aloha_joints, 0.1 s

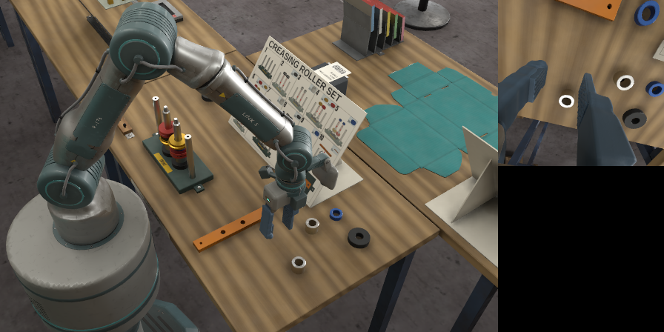R joints 47 26 112 0 44 55, 363 -359 91, -2 2 -100, 98 -20 -2, 46. Torso joints 158. Base. Camera -264 -873 1111, 49 50 -71, 71 -70 0
[0.823, 0.451, 1.955, -0.002, 0.760, 0.952, 0.51, 0.158, 0.000, 0.000, 0.000]

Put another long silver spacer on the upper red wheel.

[0.895, 0.548, 1.851, -0.002, 0.754, 0.882, 0.51, 0.158, 0.000, 0.000, 0.000]
